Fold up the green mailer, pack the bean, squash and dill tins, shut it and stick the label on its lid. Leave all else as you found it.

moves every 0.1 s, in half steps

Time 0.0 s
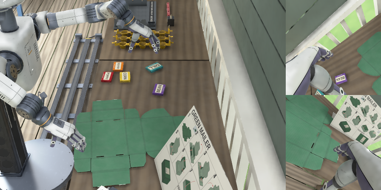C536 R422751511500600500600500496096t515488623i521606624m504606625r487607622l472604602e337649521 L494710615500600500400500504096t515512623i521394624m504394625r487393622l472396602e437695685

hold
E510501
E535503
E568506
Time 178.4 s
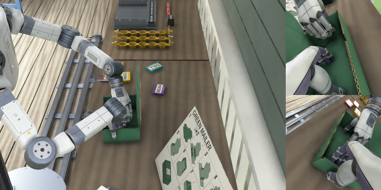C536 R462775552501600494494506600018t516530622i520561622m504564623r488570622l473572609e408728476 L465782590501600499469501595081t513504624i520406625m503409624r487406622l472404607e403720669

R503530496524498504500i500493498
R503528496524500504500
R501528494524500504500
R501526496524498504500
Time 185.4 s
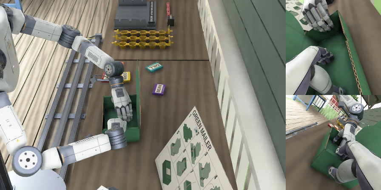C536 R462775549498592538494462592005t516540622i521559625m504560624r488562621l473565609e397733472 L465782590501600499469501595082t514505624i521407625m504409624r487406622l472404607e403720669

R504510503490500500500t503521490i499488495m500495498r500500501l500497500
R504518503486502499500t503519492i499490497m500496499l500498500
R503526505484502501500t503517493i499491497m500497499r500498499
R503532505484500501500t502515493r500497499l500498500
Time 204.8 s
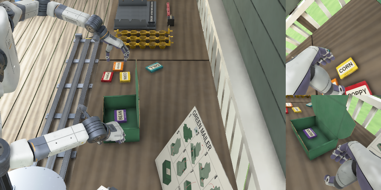C536 R458754522474591533578500562046t515516624i521577625m504577625r488577621l472580609e384701446 L459756679500600500400500500073t515497625i521409626m504409625r488409622l472407608e362697713

L490502620
L492512612500502500500
L493524592500502500500
L496540554
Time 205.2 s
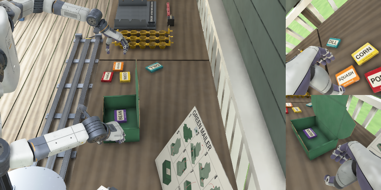C536 R458754522474591533578500562046t515516624i521577625m504577625r488577621l472580609e384701446 L457760700500600500400500501073t515497625i521409626m504409625r488409622l472407608e354693716

L499548518
L500534500
hold
hold
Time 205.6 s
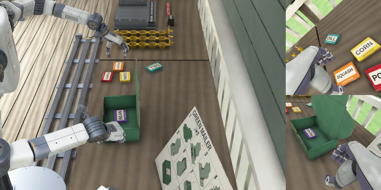C536 R458754522474591533578500562046t515516624i521577625m504577625r488577621l472580609e384701446 L457765701500600500400500501073t515498625i521409626m504409625r488409622l472407608e355695715

hold
L505528497500502500500
L507556495500504500500
L505562497
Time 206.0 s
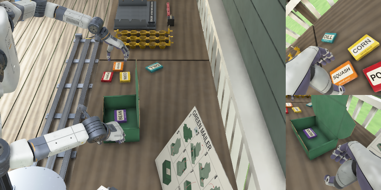C536 R458754522474591533578500562046t515516624i521577625m504577625r488577621l472580609e384701446 L458773700500600500400500503073t515498625i521409626m504409625r488409622l472407608e356698714

L502548500
L500542500e511512494
L500538500
L502524500
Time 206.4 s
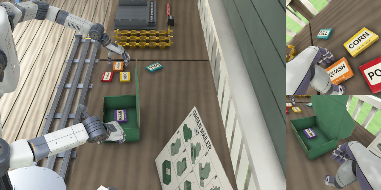C536 R458754522474591533578500562046t515516624i521577625m504577625r488577621l472580609e384701446 L458781701500600500400500503073t515498625i521409626m504409625r488409622l472407608e359701713

hold
hold
hold
Lt500496500i500504500m500505500r500504500l500505501
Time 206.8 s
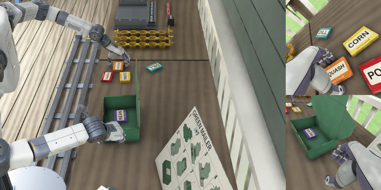C536 R458754522474591533578500562046t515516624i521577625m504577625r488577621l472580609e384701446 L458781701500600500400500503073t515497625i521409626m504409625r488409622l472407608e359702713

hold
Lt500496500i500504500m500505500r500504500l500505501
Lt500496500i500504500m500505500r500505500l500506500
Lt500496500i500504500m500505500r500505500l500506500
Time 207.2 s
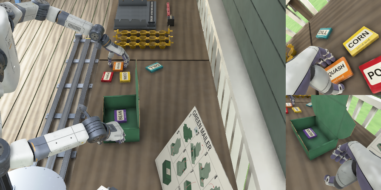C536 R458754522474591533578500562046t515516624i521577625m504577625r488577621l472580609e384701446 L458781701500600500400500503062t515493625i521414626m504416625r488414622l472415609e359702713

Lt500496500i500504500m500505500r500505500l500505500
Lt500496500i500505500m500505500r500505500l500506500
Lt500496500i500505500m500505500r500505500l500506500
Lt500496500i500505500m500505500r500505500l500506500
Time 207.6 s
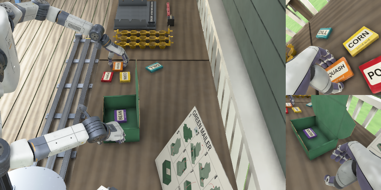C536 R458754522474591533578500562046t515516624i521577625m504577625r488577621l472580609e384701446 L458781701500600500400500503054t515489625i521420626m504421626r488421622l472423609e359702713

Lt500501500i500505500m500500499r500505500l500506500
Lt500499500i500501500m500501500r500505500l500501500
Lt500490499i500503499m500502499r500501500
Lt501480498i500506499m500505499r500502500
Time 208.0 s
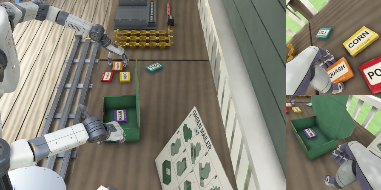C536 R458754522474591533578500562046t515516624i521577625m504577625r488577621l472580609e384701446 L458781701500600500400500503053t516490624i521422625m504422625r488423622l472425609e359702713

Lt501475497i500510499m500506499
L500494500t500477497r500503499
L500484500t500477496i500513498m500508499r500504499l500502500
L500458500
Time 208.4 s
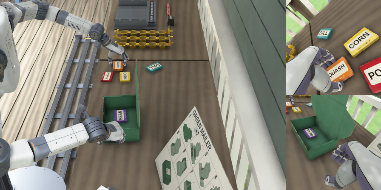C536 R458754522474591533578500562046t515516624i521577625m504577625r488577621l472580609e384701446 L458779701500600500400500503050t516487625i521421625m504422625r487422622l472425609e359701713

L500426500r500503499
L500424500
L500458498
hold
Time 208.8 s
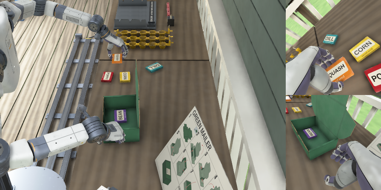C536 R458754522474591533578500562046t515516624i521577625m504577625r488577621l472580609e384701446 L458768700500600500400500503050t516487625i521422625m504422625r487423621l472427609e356697715

hold
L500500500
L499480492
L501446474
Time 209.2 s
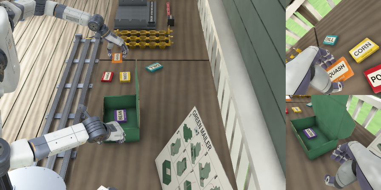C536 R458754522474591533578500562046t515516624i521577625m504577625r488577621l472580609e384701446 L458765699500600500400500503050t516487625i521422625m504422625r487423621l472427609e356696715

L504434446t499477496
L506456414500498500500
L508478388e534508490
L511494376500498500500e548518482
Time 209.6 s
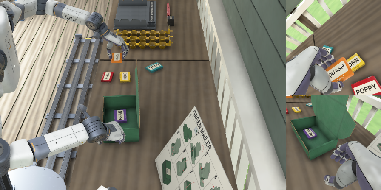C536 R458754522474591533578500562046t515516624i521577625m504577625r488577621l472580609e384701446 L459757683500600500400500502050t515487624i521422625m504422626r487422621l472427609e359695714

L509498372500498502500e557526476
L508500367500498502500e563534469
L510500368500498500500e568536462
L510500370500498500500e574536453
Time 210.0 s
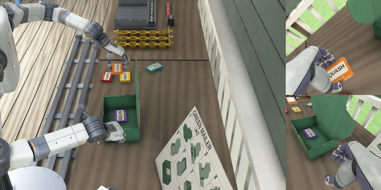C536 R458754522474591533578500562046t515516624i521577625m504577625r488577621l472580609e384701446 L462757653500600500400500500050t515487624i521422625m504422626r487422621l472427609e372702708

L510500368500498500500e577536445
L510500368500496500500e579534437
L510500370e578532429
L508500369500498500500e578530419
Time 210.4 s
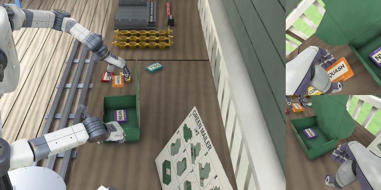C536 R458754522474591533578500562046t515516624i521577625m504577625r488577621l472580609e384701446 L464756625500600500400500498050t515487624i521422625m504422626r487422621l472427609e388709695

L507500371500498500500e573528412
L509500372500498500500e568524405
L510498370500498500500e563520398
L510498370500498500500e558514393
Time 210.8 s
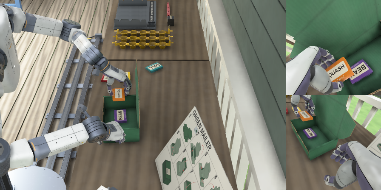C536 R458754522474591533578500562046t515516624i521577625m504577625r488577621l472580609e384701446 L466757597499600500400499496050t515487624i521422625m504422626r487422621l472427609e403714675

L507502371500498500500e551510387
L509504376500496498500e541506388
L506516389e527508397
L506534414e513514417
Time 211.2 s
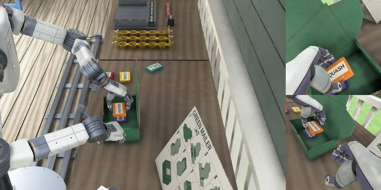C536 R458754521474591533578500562046t515516624i521577625m504577625r488577621l472580609e384701446 L467759573500600500400500494050t515487624i521422625m504422626r487422621l472427609e412716651

L504560446e498524447
L500584476498500500500e485534471
L501588494e480534486
L500578500e483530491
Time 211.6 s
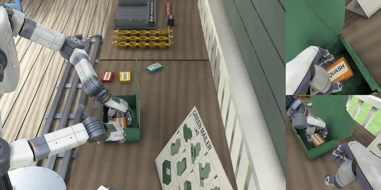C536 R458754522474591533578500562046t515516624i521577625m504577625r488577621l472580609e384701446 L468775567500600500400500494050t515487624i521422625m504422626r487422621l472427609e410722643

L500554500
L500524502
L500504502
hold
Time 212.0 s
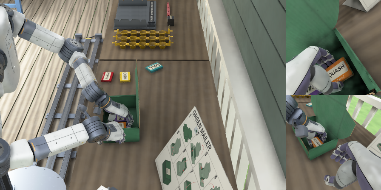C536 R458754522474591533578500562046t515516624i521577625m504577625r488577621l472580609e384701446 L468780567500600500400500494050t515487624i521422625m504422626r487422621l472427609e409725642

hold
Lt499488499i499506499m500504499r501501500
Lt501500500i500501500m500501500r500501500
Lt500502500i500498500m500498500r500498500l500498500
Lt500504500i500496500m500496500r500495500l500495500
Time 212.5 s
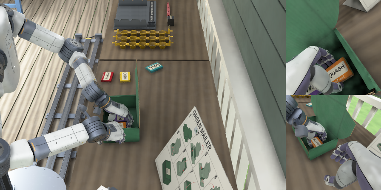C536 R458754522474591533578500562046t515516624i521577625m504577625r488577621l472580609e384701446 L468780568500600500400500494053t516490625i521421625m504421626r487422621l472426609e409725643

Lt500509500i500489500m500488500r500488500l500486500
Lt500508500i500490500l500484499
Lt500504500i500494500m500493500
hold
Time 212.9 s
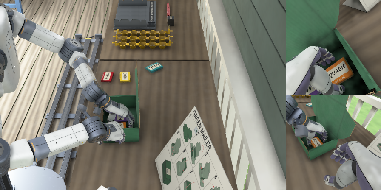C536 R458754522474591533578500562046t515516624i521577625m504577625r488577621l472580609e384701446 L468780568500600500400500494072t515497625i521411625m504410626r487411621l472410608e409725643

L500488500t500498500
L500464500
L500458500
hold
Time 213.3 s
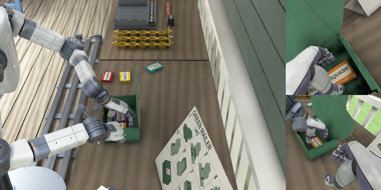C536 R458754522474591533578500562046t515516624i521577625m504577625r488577621l472580609e384701446 L468775568500600500400500494070t515496625i521411625m504410626r487410621l472409608e410723643

L500496500
hold
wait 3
L500502500
hold
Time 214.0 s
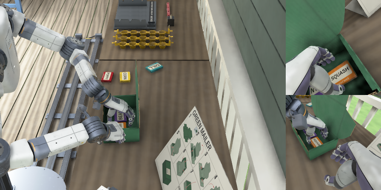C536 R458754522474591533578500562046t515516624i521577625m504577625r488577621l472580609e384701446 L468774568500600500400500494070t515496625i521411625m504410626r487410621l472409608e410723643

hold
hold
L499448504t500502500i500498500m500498500r500498500l501498500
L498402512e521460520
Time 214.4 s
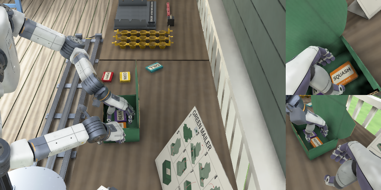C536 R458754522474591533578500562046t515516624i521577625m504577625r488577621l472580609e384701446 L468767568500600500400500494072t515496625i521410625m504409626r487409621l472407608e410722644

L495402540500506500500e515456550
L487438571502512502500e498472579
L483468603500514502500e478482610
L482486623500518500500
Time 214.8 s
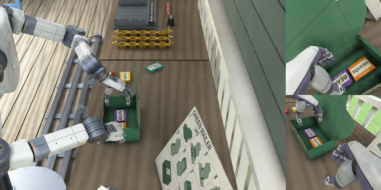C536 R458754522474591533578500562046t515516624i521577625m504577625r488577621l472580609e384701446 L465756581500600500400500501073t515497625i521409625m504408626r487409621l473407608e410715659

L480494631500520500500
L477496628500518500500
L477498628500518500500e426472617
L479498628500520502500
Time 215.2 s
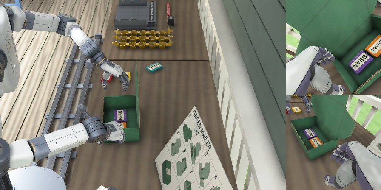C536 R458754522474591533578500562046t515516624i521577625m504577625r488577621l472580609e384701446 L461755608501600500401501515074t515497625i521409625m504408626r487409621l473407608e397711686

L484496631500520502500
L490498630500520500500
L501498626500520500500
L511500626500520500500
